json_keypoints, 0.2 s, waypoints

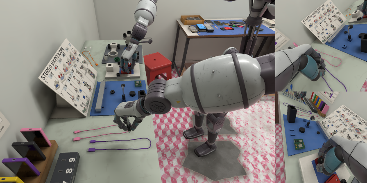R 627 -239 858, 0 -2 -100, 90 43 -1, 31, tips 21 32 153, 34 84 155, 9 84 154. L 778 270 914, 0 0 -100, -78 63 0, 5, tips 22 -44 152, 34 -67 154, 9 -71 153. Base. Camera 882 694 1478, -24 -72 -65, -95 32 -1
{"right": {"points": [627.6, -237.1, 977.9, 604.4, -250.2, 858.1, 650.5, -228.0, 857.7], "thumb": [21.2, 32.3, 152.9], "index": [34.1, 83.7, 154.9], "middle": [8.6, 84.1, 154.3]}, "left": {"points": [777.8, 270.6, 1034.1, 768.5, 278.1, 914.0, 787.8, 262.7, 914.1], "thumb": [21.7, -43.9, 152.3], "index": [34.3, -67.0, 153.8], "middle": [8.8, -70.9, 153.4]}, "base": [0.0, 0.0, 0.000]}

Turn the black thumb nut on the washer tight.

{"right": {"points": [628.5, -239.6, 978.4, 608.3, -255.5, 858.4, 648.5, -223.9, 858.3], "thumb": [21.2, 32.2, 152.9], "index": [34.1, 83.6, 154.9], "middle": [8.6, 83.5, 154.3]}, "left": {"points": [777.7, 270.9, 1033.0, 770.1, 276.9, 913.0, 785.7, 264.3, 913.1], "thumb": [25.7, -67.9, 143.4], "index": [30.8, -54.2, 148.2], "middle": [8.0, -59.1, 147.4]}, "base": [-0.1, 0.0, 0.000]}
